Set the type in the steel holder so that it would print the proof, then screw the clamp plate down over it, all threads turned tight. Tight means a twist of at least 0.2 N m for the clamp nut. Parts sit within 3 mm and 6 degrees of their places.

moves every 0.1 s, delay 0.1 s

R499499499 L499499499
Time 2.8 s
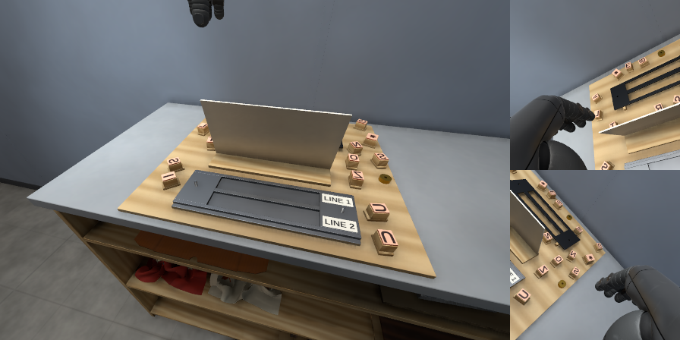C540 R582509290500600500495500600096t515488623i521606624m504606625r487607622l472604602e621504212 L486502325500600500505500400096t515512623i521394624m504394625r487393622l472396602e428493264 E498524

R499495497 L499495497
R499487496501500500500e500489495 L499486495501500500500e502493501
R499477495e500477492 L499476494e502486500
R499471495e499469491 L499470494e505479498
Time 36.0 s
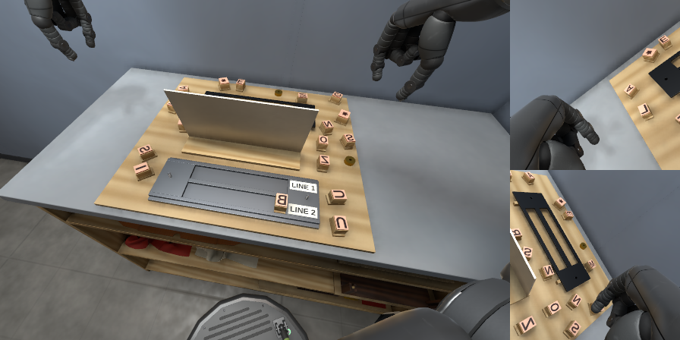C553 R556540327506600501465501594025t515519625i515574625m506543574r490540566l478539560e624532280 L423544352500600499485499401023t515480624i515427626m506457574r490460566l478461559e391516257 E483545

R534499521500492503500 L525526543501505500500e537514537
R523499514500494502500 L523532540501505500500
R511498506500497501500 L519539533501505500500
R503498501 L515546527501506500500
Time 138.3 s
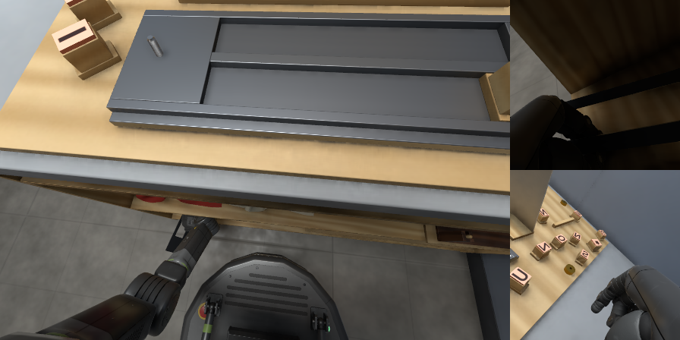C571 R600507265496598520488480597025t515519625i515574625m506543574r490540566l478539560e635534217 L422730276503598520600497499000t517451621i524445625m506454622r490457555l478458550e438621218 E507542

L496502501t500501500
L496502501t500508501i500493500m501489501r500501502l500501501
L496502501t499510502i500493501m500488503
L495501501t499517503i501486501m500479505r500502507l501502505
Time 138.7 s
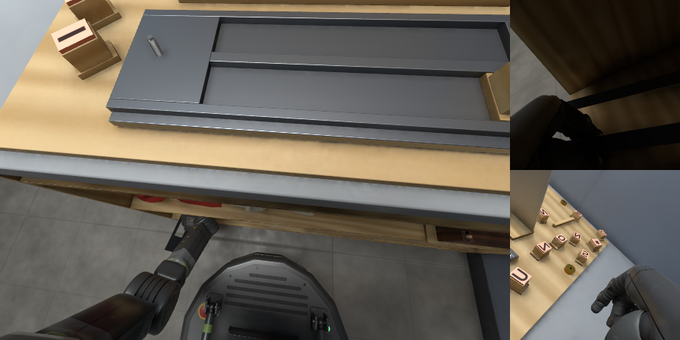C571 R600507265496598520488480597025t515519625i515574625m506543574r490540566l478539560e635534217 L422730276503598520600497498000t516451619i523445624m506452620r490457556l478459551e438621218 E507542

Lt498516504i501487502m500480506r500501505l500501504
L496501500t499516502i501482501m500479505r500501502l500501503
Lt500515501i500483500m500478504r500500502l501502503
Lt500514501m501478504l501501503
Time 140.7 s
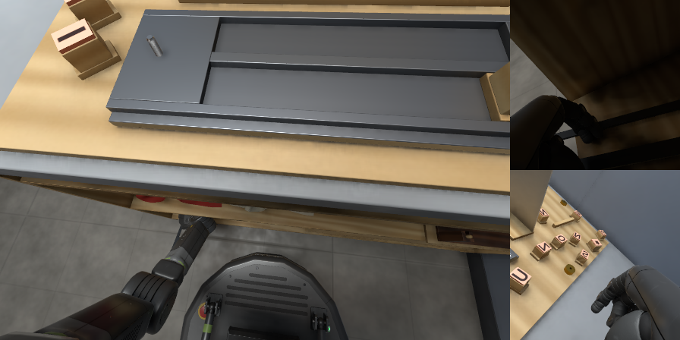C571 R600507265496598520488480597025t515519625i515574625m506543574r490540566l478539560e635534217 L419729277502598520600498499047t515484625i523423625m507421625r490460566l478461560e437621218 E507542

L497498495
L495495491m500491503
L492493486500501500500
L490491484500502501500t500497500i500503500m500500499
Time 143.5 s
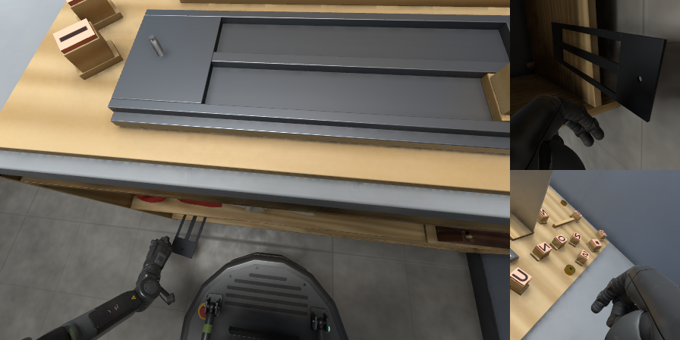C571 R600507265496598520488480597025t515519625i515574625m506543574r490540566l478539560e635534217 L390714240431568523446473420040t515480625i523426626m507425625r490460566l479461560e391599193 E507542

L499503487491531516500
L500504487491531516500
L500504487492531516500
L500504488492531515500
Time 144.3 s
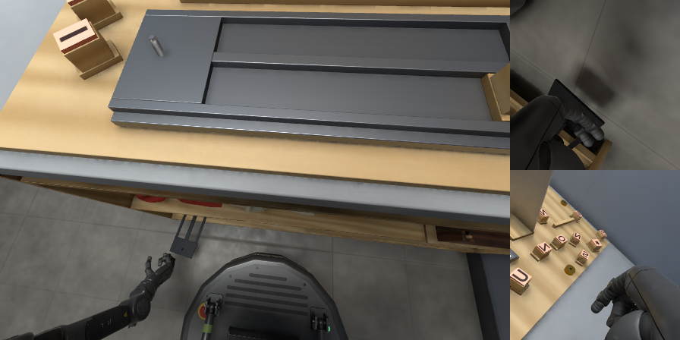C571 R600507265496598520488480597025t515519625i515574625m506543574r490540566l478539560e635534217 L391717231446548569429430494040t515480625i523426626m507425625r490460566l479461560e389598196 E507542

L503508490495532516500
L504508490496532516500
L505509492497532515500
L506511493497531515500
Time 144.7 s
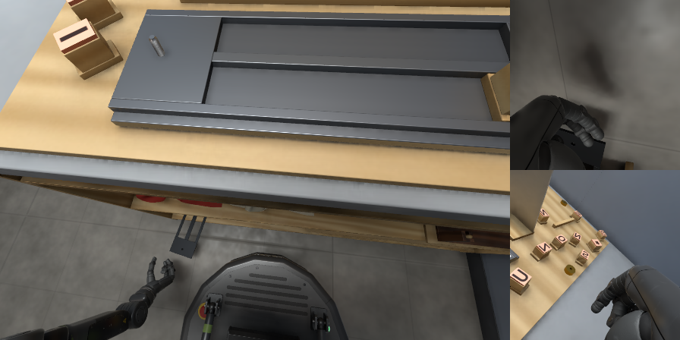C571 R600507265496598520488480597025t515519625i515574625m506543574r490540566l478539560e635534217 L393720228472544585452417527040t515480625i523426626m507425625r490460566l479461560e390600197 E507542

L507512494498530515500
L509512495499528514500
L510512498500525512500
L510512500500522510500
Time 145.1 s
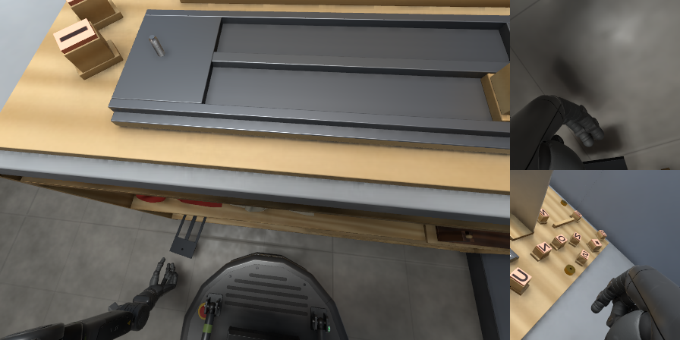C571 R600507265496598520488480597025t515519625i515574625m506543574r490540566l478539560e635534217 L397725226501543590485411543040t515480625i523426626m507425625r490460566l479461560e395604198 E507542

L509511502501517508500
L509510503501513507500
L507507505501508505500
L505505506500504503500
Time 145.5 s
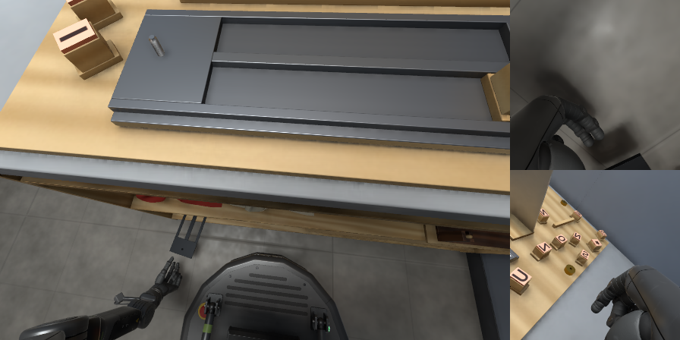C571 R600507265496598520488480597025t515519625i515574625m506543574r490540566l478539560e635534217 L402730227517543588506410543040t515480625i523426626m507425625r490460566l479461560e402609200 E507542

hold
L501501501500500500500
L500500500
hold
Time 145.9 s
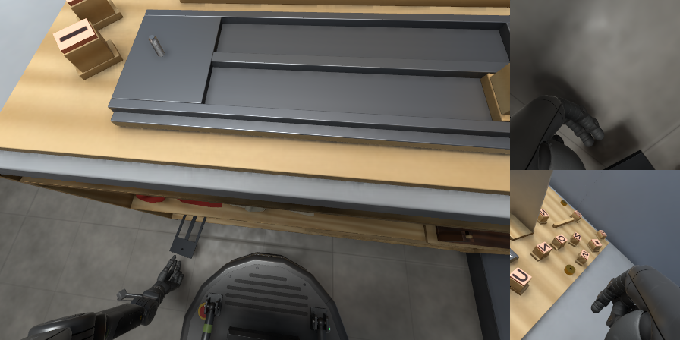C571 R600507265496598520488480597025t515519625i515574625m506543574r490540566l478539560e635534217 L403731228518544588509410543040t515480625i523426626m507425625r490460566l479461560e404611201 E507542

hold
L500500501t500497500i500502500m500501500
L500500503500501500500t500492499i500505499m500504499r500500499l500500499
L500500506500502500500t500498500i500502500m500501500r500500501l500501500
L499500508500503500500t500492498i500504499m500504499r500500499l500500499
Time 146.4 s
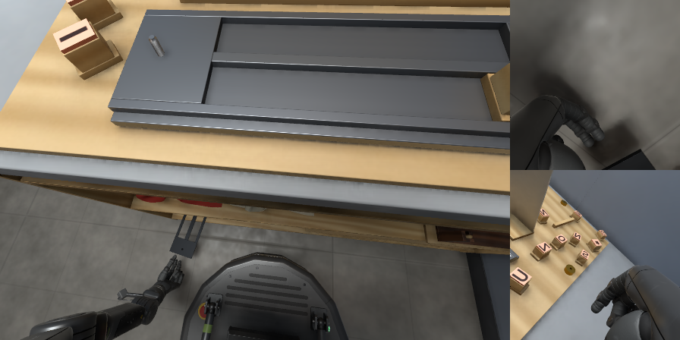C571 R600507265496598520488480597025t515519625i515574625m506543574r490540566l478539560e635534217 L403731229518544588509410543035t515477624i523428625m507427625r490460566l479461560e405611202 E507542

L500501509500504500500t500501500i500501500m500501500r500500501l500500501
L501501510500504500500t500498500i500502500m500501500r499500500l501500500
L502502512500503500500t501491498i500505499m500504499r500500498l500500498
L502501514500503500500t500500501i500502500m500503500r500500501l501500500
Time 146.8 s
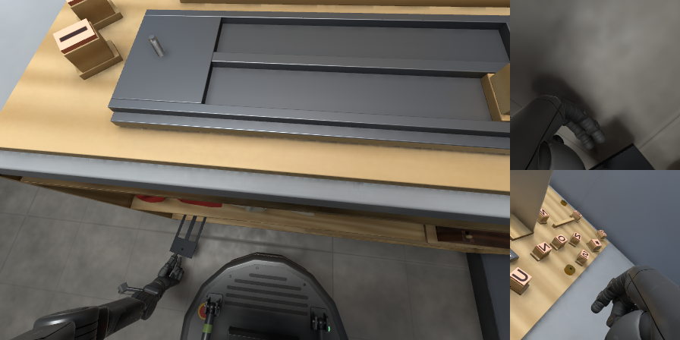C571 R600507265496598520488480597025t515519625i515574625m506543574r490540566l478539560e635534217 L403732232522544587511410543029t515474624i523431625m507429625r490460566l479461560e405611204 E507542

L503501512t500497500i500502500m500503500r501500500l500500499
L502500510t499504501i500499501m500500501r500500501l500500501
L502500507t500499500i500501500
L501500505t500492498i500504499m500503499r499500498l500500499
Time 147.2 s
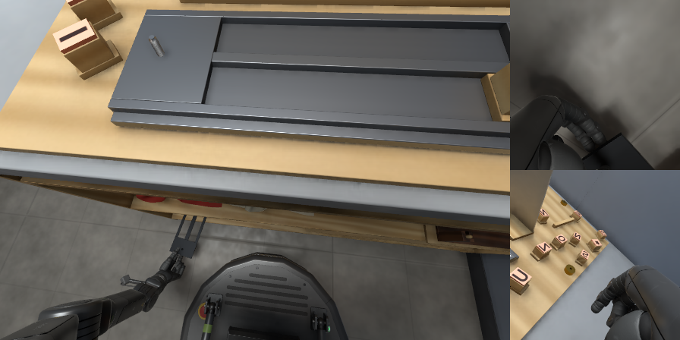C571 R600507265496598520488480597025t515519625i515574625m506543574r490540566l478539560e635534217 L404732238525544586512410542024t515471624i523433625m507432625r490460566l479461559e405612208 E507542

L500500503t500501500i501500500m500502500r500500501l500500501
Li500499501r500500501l500500501
L500499500i500498501
Lt500500501i500502500m500502500
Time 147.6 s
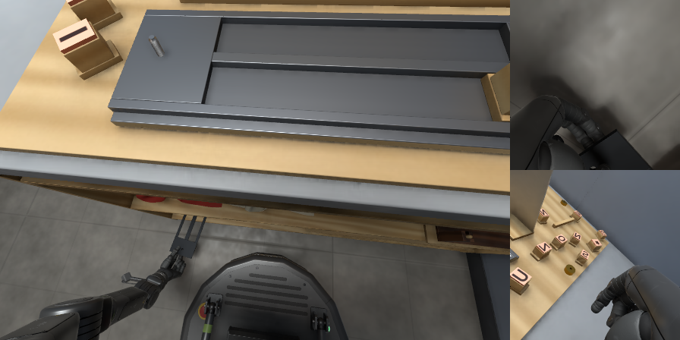C571 R600507265496598520488480597025t515519625i515574625m506543574r490540566l478539560e635534217 L404732239525544586512410542021t515470624i524434625m507434625r490460566l478461560e406612208 E507542

Lt500497500i500506499m500505500
Lt500496500i500506500
Lt500496500i500505500m500505500
Lt500497500i500505500m500505500
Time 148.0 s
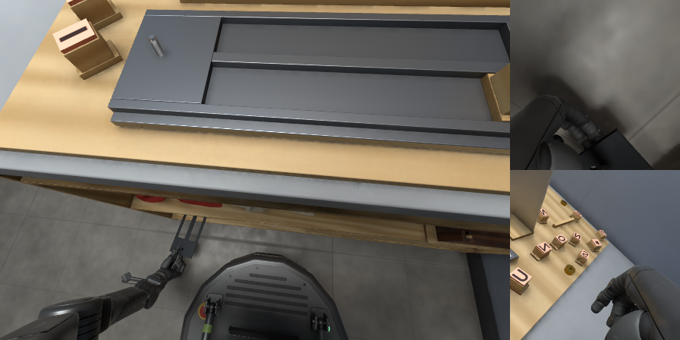C571 R600507265496598520488480597025t515519625i515574625m506543574r490540566l478539560e635534217 L405732239525544586512410542016t515469624i524439625m507438625r490460566l478461560e405612208 E507542

Lt500497500i500505500m500505500
Lt500496500i500505500m500505500
Lt500496500i500505500m500505500
Lt499500500i500505500m500505500
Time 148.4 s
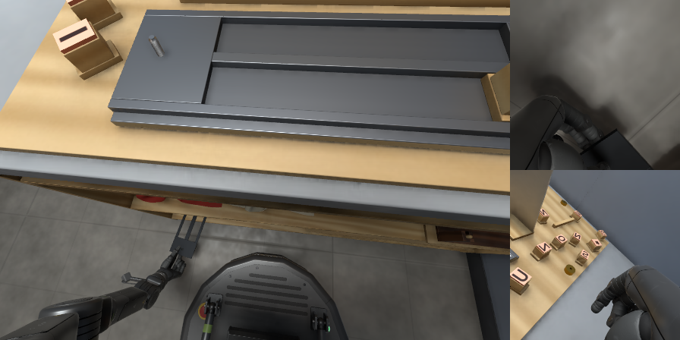C571 R600507265496598520488480597025t515519625i515574625m506543574r490540566l478539560e635534217 L405732239525544586512410542006t515465624i524445626m507444625r490460566l478461560e405612208 E507542

Lt500494498i499504498m499503498
Lt502479492i497511495m499508495r500500497l501500498
Lt505466484i496515492m499513492
Lt505465482i496517492m499515491r500500497l501500497
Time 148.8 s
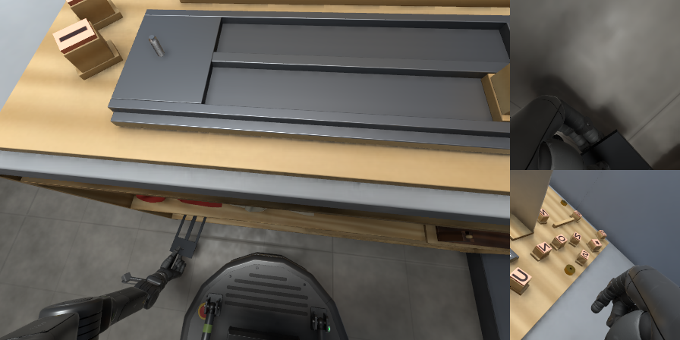C571 R600507265496598520488480597025t515519625i515574625m506543574r490540566l478539560e635534217 L405732239525544586512410542002t515464624i524447625m506447625r490460566l479461559e405612208 E507542

Lt505466482i495518491m497516490r500500497l501500497
Lr500500497
Lt506467483i500520491m499517490r500500497l500500498
Li498519491r500500497l500500498
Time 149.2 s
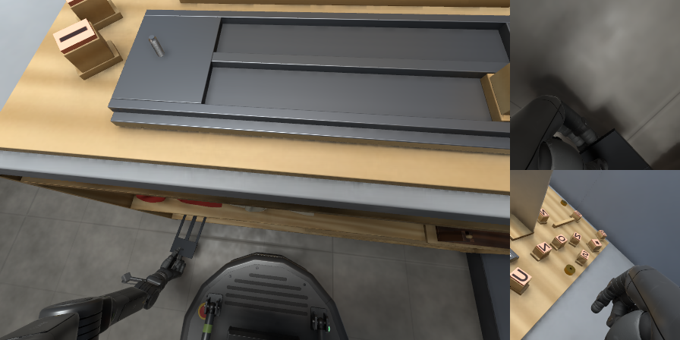C571 R600507265496598520488480597025t515519625i515574625m506543574r490540566l478539560e635534217 L405732239525544587512410542000t514461623i521447625m505447625r490460561l479461555e405612208 E507542

hold
Li495518491r500499497l500499498
hold
L500499500500500500500
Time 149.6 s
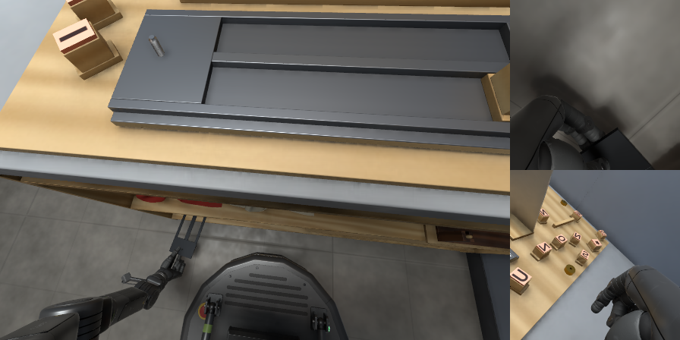C571 R600507265496598520488480597025t515519625i515574625m506543574r490540566l478539560e635534217 L405732239525543587512410542000t516462623i525447625m507447625r490460558l479460553e406612208 E507542

L499498500501500500500r499499499l500499499
L499496501502500500500
L500493501502500500500
L500491502504500499500r500498499l500499499
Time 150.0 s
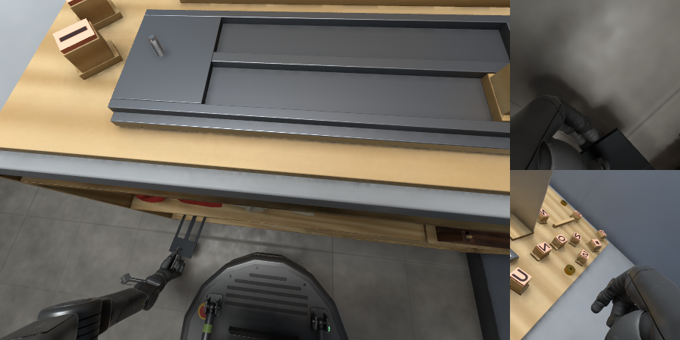C571 R600507265496598520488480597025t515519625i515574625m506543574r490540566l478539560e635534217 L405731239525541588511409540000t516461623i524447625m507447625r490459557l478459552e405612208 E507542

L501490503505500498500
L501488506506500498500
L501487508507500498500
L502487509507500498500
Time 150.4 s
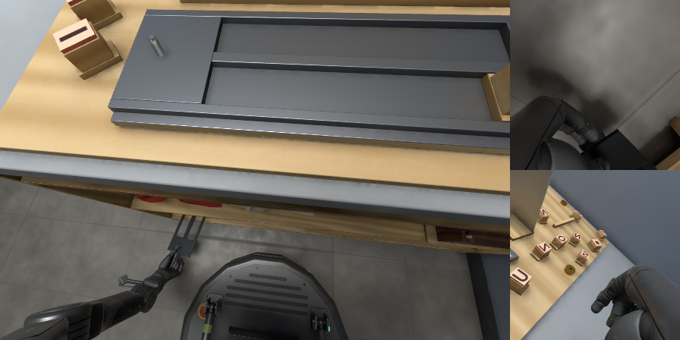C571 R600507265496598520488480597025t515519625i515574625m506543574r490540566l478539560e635534217 L405726241526534590509406533000t516461623i524447625m507447625r490457556l478458551e402610206 E507542

L502487510507499498500
L502487511507499498500
L503488512508499498500
L503489513508499498500
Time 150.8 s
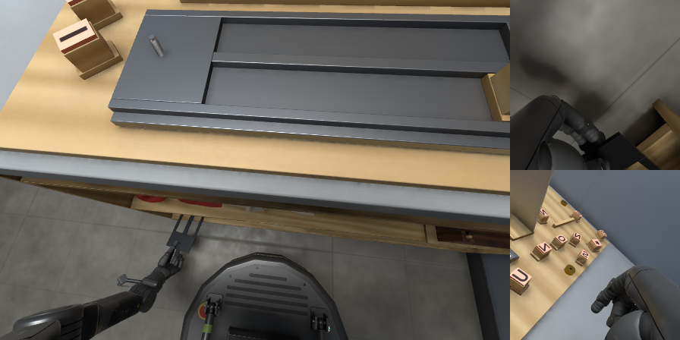C571 R600507265496598520488480597025t515519625i515574625m506543574r490540566l478539560e635534217 L406721245525525593506403524000t516462623i524448625m507448624r490457556l478458551e399608205 E507542

L503490514507499498500
L503490515507499498500
L503489516507499498500i495516492m498514492
L504490516506499498500
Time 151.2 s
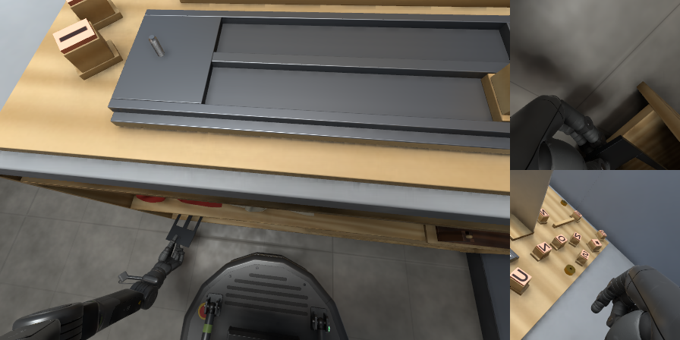C571 R600507265496598520488480597025t515519625i515574625m506543574r490540566l478539560e635534217 L407716252524513596503401513000t516462624i524449624m506449623r490457556l478458551e399608206 E507542

L504491516506499498500
L503493514505499499500
L502494511504499499500
L502494508504500499500
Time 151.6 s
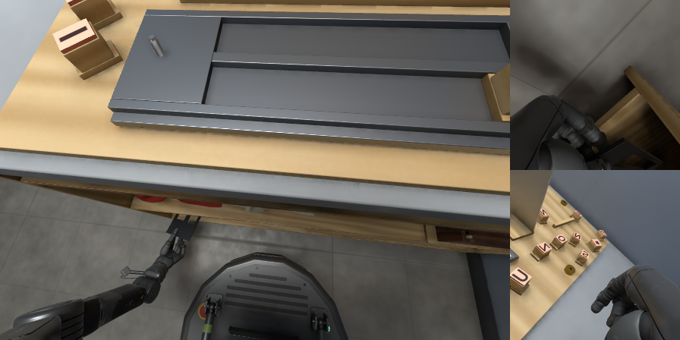C571 R600507265496598520488480597025t515519625i515574625m506543574r490540566l478539560e635534217 L408713258523507597501400507000t516463624i525449624m504449623r490457556l478458551e399608207 E507542

L501495506t503464481i494515493m501513493
L501497504502500500500
hold
L501499501501499499500
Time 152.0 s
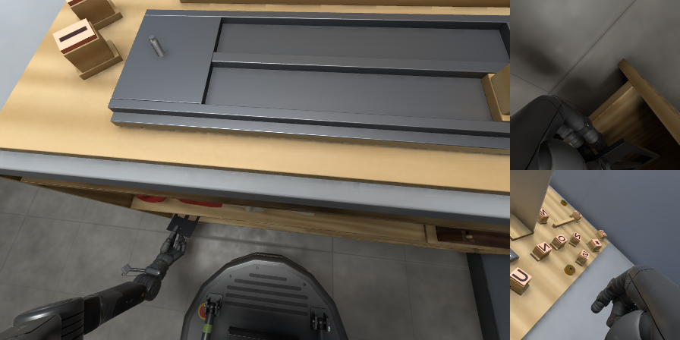C571 R600507265496598520488480597025t515519625i515574625m506543574r490540566l478539560e635534217 L409712260524504597501400504000t515463624i523449625m503448624r490457556l478458551e400608208 E507542

L500499500
hold
hold
L500497499
L500496499502500499500
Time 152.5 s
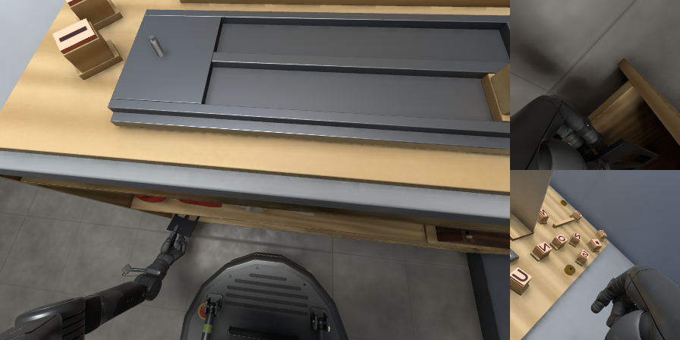C571 R600507265496598520488480597025t515519625i515574625m506543574r490540566l478539560e635534217 L408712260523504597501400504000t515463624i522449625m503448624r490457556l478458551e400609208 E507542

L500496499504500499500
L500496499506500499500
L500496499507500498500
L500495499508500497500t503465482i497517492
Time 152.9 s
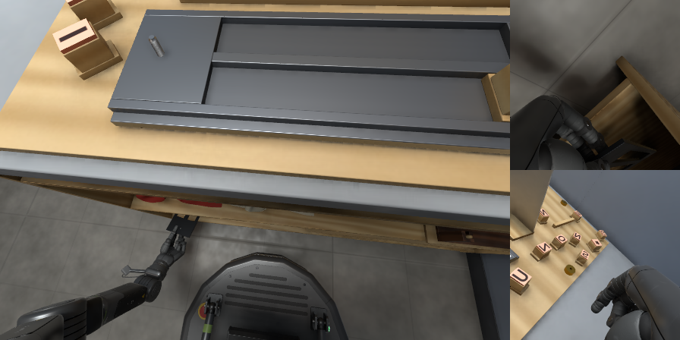C571 R600507265496598520488480597025t515519625i515574625m506543574r490540566l478539560e635534217 L408711259523500597500400500000t515463624i522449625m503448624r490457556l478458551e401609207 E507542

L500495499508500498500
L500495499507500498500
L501495499506500498500
L500495499t502465481i498518491
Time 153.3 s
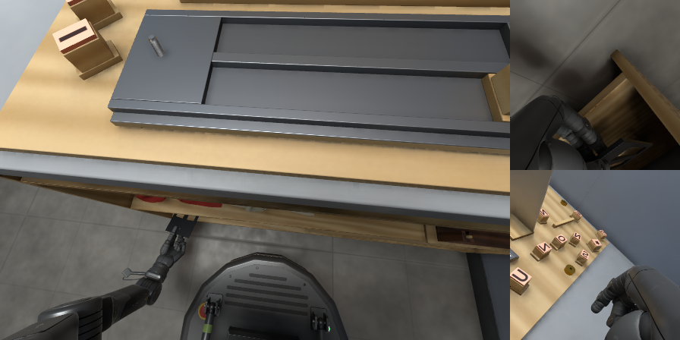C571 R600507265496598520488480597025t515519625i515574625m506543574r490540566l478539560e635534217 L408710259523491597498400491000t515463624i521448625m503448624r490457556l478458551e407612208 E507542

L500495499503500499500
hold
L500498500
L501498500t502464481i496516492
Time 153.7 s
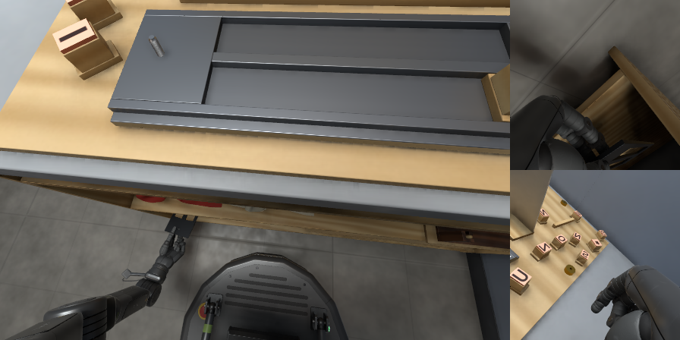C571 R600507265496598520488480597025t515519625i515574625m506543574r490540566l478539560e635534217 L408709259523488597497401489000t515463624i523449625m503448624r490457556l478458551e408613208 E507542

hold
hold
hold
hold
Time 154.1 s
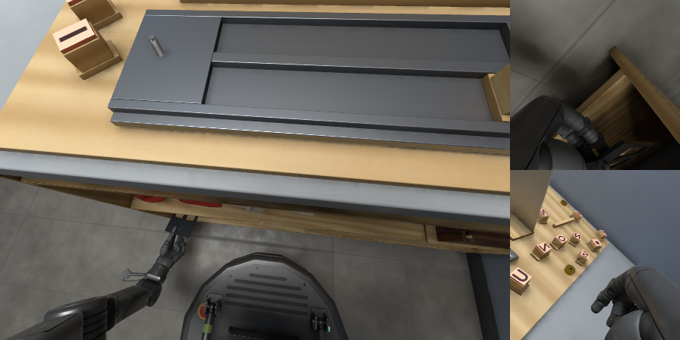C571 R600507265496598520488480597025t515519625i515574625m506543574r490540566l478539560e635534217 L408709259523488597497401489000t515463624i523449625m503448624r490457556l478458551e408613208 E507542

hold
L500497500
hold
hold
hold
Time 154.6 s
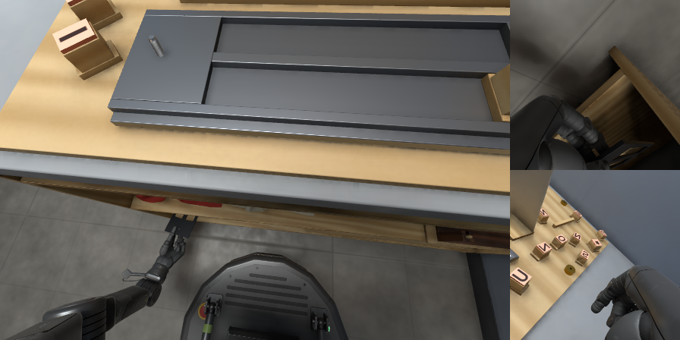C571 R600507265496598520488480597025t515519625i515574625m506543574r490540566l478539560e635534217 L408709259523488597497401489000t515463624i523449625m503448624r490457556l478458551e407613208 E507542

L501497502t501464481
L502497504
L502497508
L503496511502499500500
